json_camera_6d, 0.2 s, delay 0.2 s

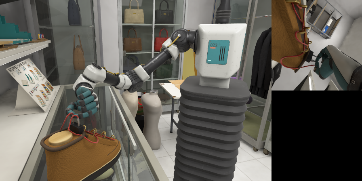R -186 75 530, -39 36 -84, 92 8 -39, 0, tips 16 39 107, 19 53 110, 7 45 62, -10 43 56, -22 42 51. Base. Camera 446, 0 -95 -31
{"arm": {"position": [-0.186, 0.075, 0.530], "rotation": [0.073, 0.928, 0.366, 0.917, 0.082, -0.391], "gripper": 0.000, "thumb": [0.016, 0.039, 0.107], "index": [0.019, 0.053, 0.110], "middle": [0.007, 0.045, 0.062], "ring": [-0.010, 0.043, 0.056], "little": [-0.022, 0.042, 0.051]}, "base": [0.000, 0.000, 0.000]}

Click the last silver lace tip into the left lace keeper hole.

{"arm": {"position": [-0.186, 0.083, 0.533], "rotation": [0.091, 0.927, 0.363, 0.916, 0.065, -0.396], "gripper": 0.000, "thumb": [0.021, 0.064, 0.088], "index": [0.025, 0.029, 0.088], "middle": [0.007, 0.045, 0.063], "ring": [-0.010, 0.043, 0.056], "little": [-0.022, 0.042, 0.051]}, "base": [0.000, 0.000, 0.000]}
